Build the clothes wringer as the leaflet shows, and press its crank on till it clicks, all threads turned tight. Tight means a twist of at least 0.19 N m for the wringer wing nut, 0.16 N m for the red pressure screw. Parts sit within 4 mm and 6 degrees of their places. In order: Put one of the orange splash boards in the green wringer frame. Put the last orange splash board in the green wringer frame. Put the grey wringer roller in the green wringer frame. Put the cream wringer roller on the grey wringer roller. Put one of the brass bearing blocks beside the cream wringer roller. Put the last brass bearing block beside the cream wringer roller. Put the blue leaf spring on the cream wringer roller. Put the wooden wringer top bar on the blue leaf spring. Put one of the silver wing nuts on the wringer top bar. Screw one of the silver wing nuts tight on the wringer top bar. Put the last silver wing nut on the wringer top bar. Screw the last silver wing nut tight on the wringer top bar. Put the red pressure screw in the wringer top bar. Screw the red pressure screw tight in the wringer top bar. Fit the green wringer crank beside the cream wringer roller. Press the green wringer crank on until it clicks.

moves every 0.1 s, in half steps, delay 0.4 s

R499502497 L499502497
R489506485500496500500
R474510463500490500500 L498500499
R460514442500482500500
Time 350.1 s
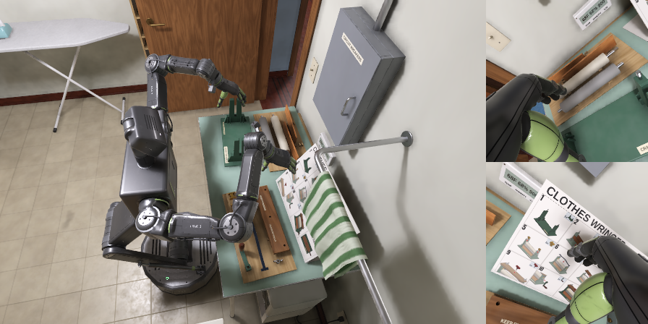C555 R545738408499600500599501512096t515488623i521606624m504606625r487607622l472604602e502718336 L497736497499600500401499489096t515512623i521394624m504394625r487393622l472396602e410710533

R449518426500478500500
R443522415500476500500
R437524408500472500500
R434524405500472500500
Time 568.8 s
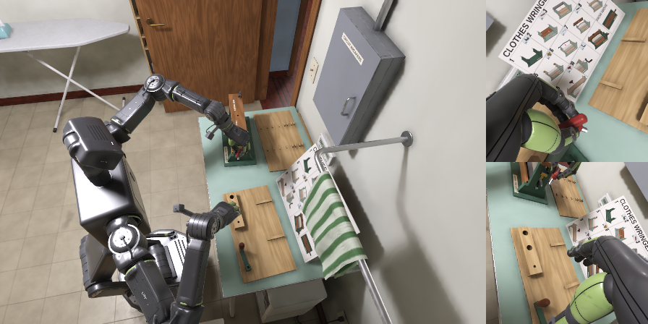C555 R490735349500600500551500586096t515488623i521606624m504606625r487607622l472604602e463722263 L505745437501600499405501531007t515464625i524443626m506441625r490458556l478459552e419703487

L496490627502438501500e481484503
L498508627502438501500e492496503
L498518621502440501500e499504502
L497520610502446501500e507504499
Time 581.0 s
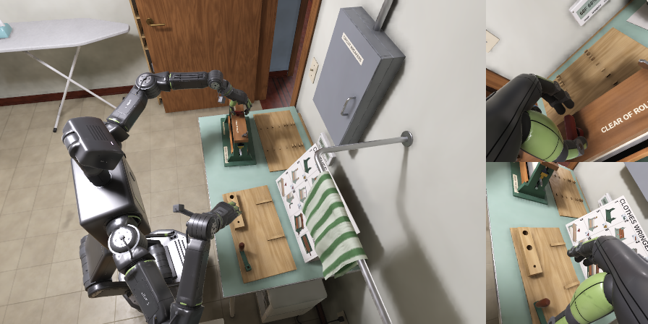C555 R490735349500600500551500586096t515488623i521606624m504606625r487607622l472604602e463722263 L508750500502600503400502492044t520482624i524423626m506424625r490460566l479461560e407709497

Lt486492499
Lt484490499
Lt483489498
L502502512t482487498
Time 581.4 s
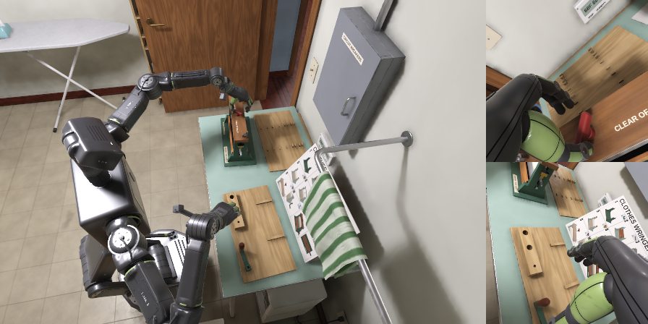C555 R490735349500600500551500586096t515488623i521606624m504606625r487607622l472604602e463722263 L509750504502600502400502492052t524490625i524423626m506424625r490460566l479461560e409709496

L506502516t481486497
L510502517t481485497
Lt480483497
Lt481480496
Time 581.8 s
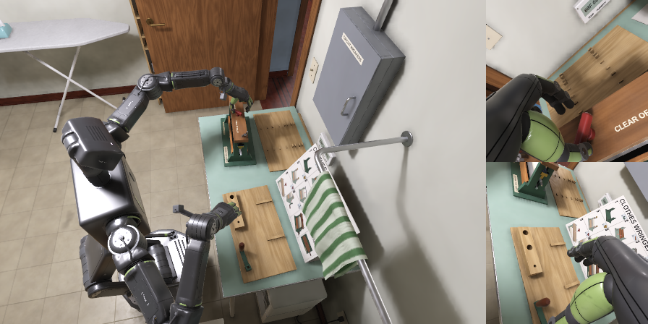C555 R490735349500600500551500586096t515488623i521606624m504606625r487607622l472604602e463722263 L509750504501600502400502492051t522490625i524423626m506424625r490460566l479461560e409709496

Lt481478496
Lt481476495
Lt482475495
Lt482474494
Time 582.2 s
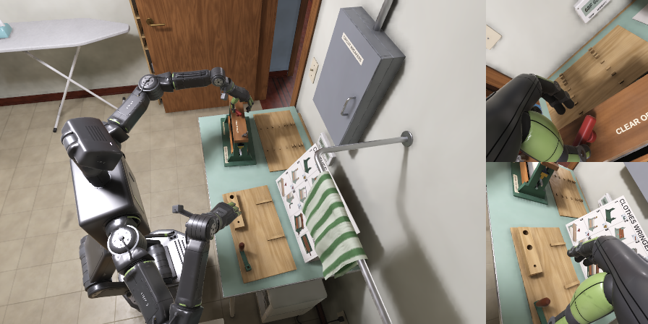C555 R489735348500600500551500586096t515488623i521606624m504606625r487607622l472604602e463722263 L510750504501600502400501491053t519491625i524423626m506424625r490460566l479461560e411709495

Ri499500500m500493500r500499500 Lt483473494
Ri497500500m500467494r500480501l501492504 Lt483472494
Ri495500500m501445473r501448487l503463506 Lt483470493
Ri495500500m502450457r502438457l507439486 Lt483469493
Rm502473461r502460447l506448460 Lt483469492
Rl504475456 Lt483468492
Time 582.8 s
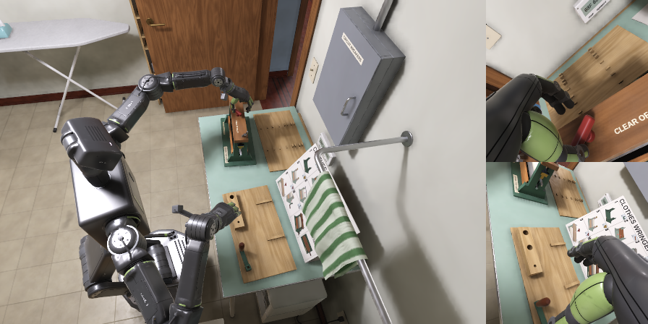C555 R489734348500600500551500586096t515488623i521606624m504605625r487606622l472604602e463722263 L510750503501600502400501491051t517490625i524423626m506424625r490460566l479461560e410709495

Rm500498493r501499488l501496474 Lt483467491
Rm500500495r500500498 Lt484466491
Rr500500498
Rr500500498l500500498 Lt484465490
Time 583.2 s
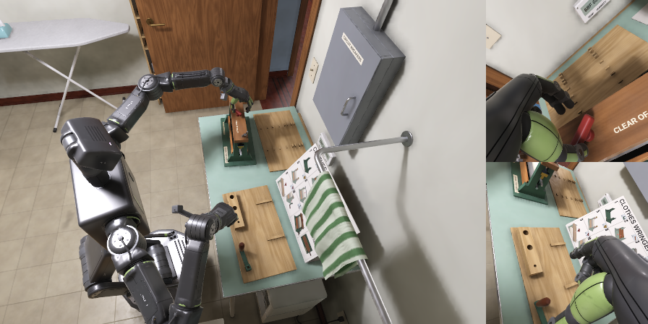C555 R489734348500600500551500586072t515488623i515605624m506544581r489540575l479539578e463722263 L510750503501600502400501491050t517489625i524423626m506424625r490460566l479461560e410709495

Rr500500498 Lt485464490
Rr500500498l500500498
Lt485463489
Rl500500499
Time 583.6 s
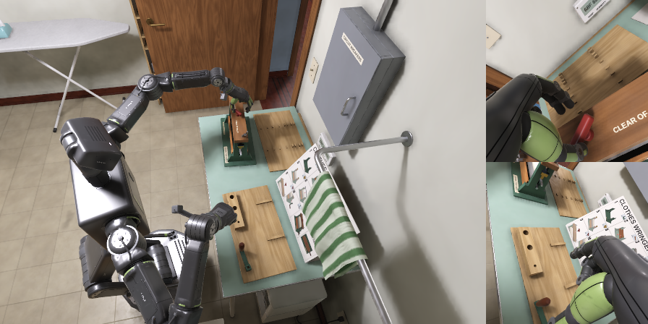C555 R489734348501600500551500586072t515488623i515605624m506544575r490540568l479539562e463722263 L509750503501600502400501491049t517488625i524423626m506424625r490460566l479461560e410709495

Lt486463489
Lt486463488
Lt486463488
Lt486463488
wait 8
Lt485465489
hold
hold
Lt485465489
Rt500502501i500496501
R503502508503510508500t500512502i500483502 L506500516t485466489
R502502512510524517500t500512501i500483501 L498500506
R500500515516540529500t500513500i500487500 L494498498
R499498517521554537500i500489500 L495492491t487471491
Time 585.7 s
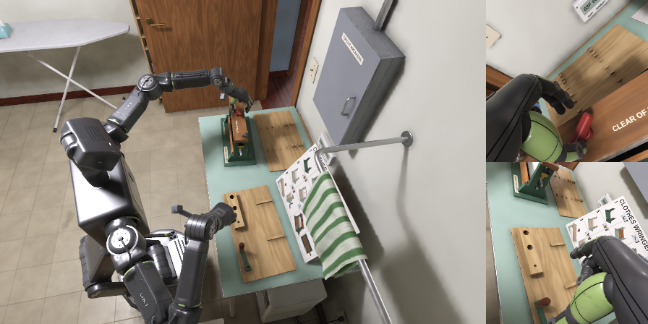C555 R489734348501600500551499586072t515488623i515605624m506544575r490540566l478539560e463722263 L509751503501600502400501491047t517486625i524423626m506424625r490460566l479461560e410709495

R501496518524562545500t500503498i500487500 L497472492t490475492
R504496517526568552500t500504498i500488500 L495444496t493479493
R509496515528572556500t500511500i500495500 L471436496501506498500t496482494
R512498512528574557500t500513500i500495500 L434454487500510500500t505506503e439480520
